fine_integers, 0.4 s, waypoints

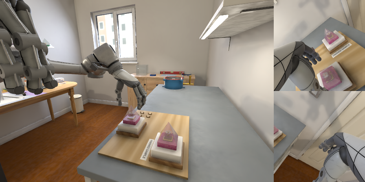R 646 -7 303, 0 0 -100, 100 0 0, 104, tips 9 -10 133, 25 112 135, 7 113 135, -11 113 131. L 625 355 127, 0 0 -100, -100 -5 0, 77, tips 11 -3 134, 25 -97 136, 7 -96 135, -12 -97 131. Camera 878 -102 328, -41 87 -27, 91 42 -3
64553,-668,30270,-22207,-22210,52,10370,876,-994,13308,2491,11223,13493,654,11267,13535,-1140,11306,13135,62486,35511,12709,-22712,21702,96,7728,1083,-320,13388,2476,-9702,13563,657,-9634,13526,-1166,-9733,13142

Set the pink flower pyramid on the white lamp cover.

64497,-625,30305,-22212,-22204,27,10370,876,-993,13308,2491,11222,13493,654,11266,13535,-1140,11305,13136,54168,37252,16522,-22728,21716,39,7937,1048,-317,13390,2472,-9864,13558,653,-9844,13521,-1163,-9911,13136
